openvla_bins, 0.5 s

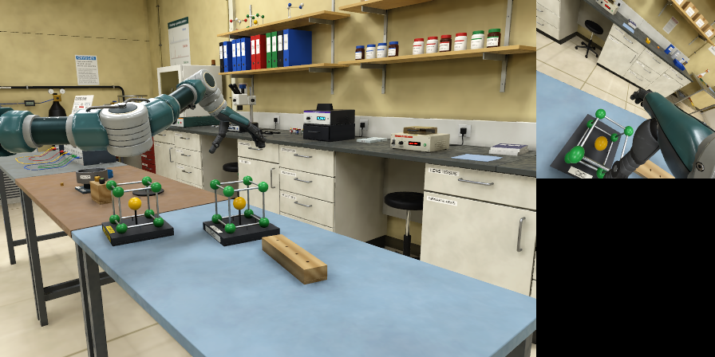R -96 -86 1268, 3 96 27, 88 -15 44, 96, tips 15 -29 113, 21 122 113, 4 123 115, -13 123 111, -29 119 90. Base. Camera 421, -2 -98 -20

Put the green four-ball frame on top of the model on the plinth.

done
